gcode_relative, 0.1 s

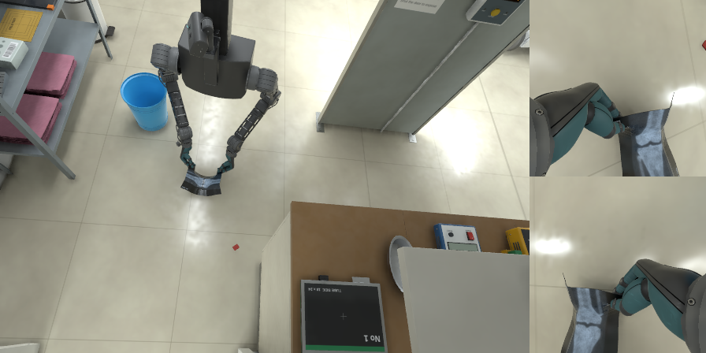R 277 -89 101, 59 66 -47, 0 -58 -81, 0, tips 16 40 124, 22 50 125, 5 49 125, -12 47 122. L 270 90 101, 59 -65 -47, 1 -58 81, 0, tips 15 -40 124, 20 -50 125, 3 -51 125, -12 -48 121. Base. Camera 1106 244 1910, -43 6 -90, -16 98 15

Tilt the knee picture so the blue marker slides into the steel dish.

T1 G91 G1 X-1.9 Y0.2 Z-10.7 A0.0 B0.0 C0.0 S0.4
T2 G91 G1 X-1.8 Y-0.1 Z-10.7
